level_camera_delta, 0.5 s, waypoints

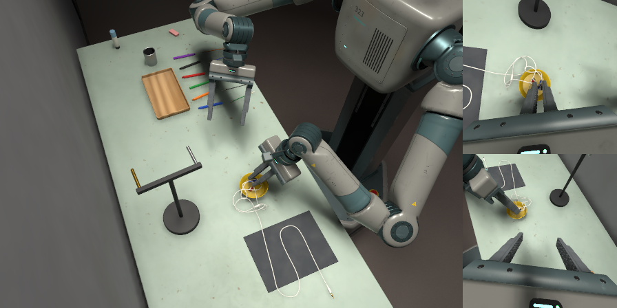R -19 895 696, -13 84 -52, -99 -7 14, 90. L 68 1007 543, -45 89 4, -51 -29 81, 13. Camera 1047, 0 85 53, 100 0 0

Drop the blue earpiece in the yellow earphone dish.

R500500500 L498510502499500501514
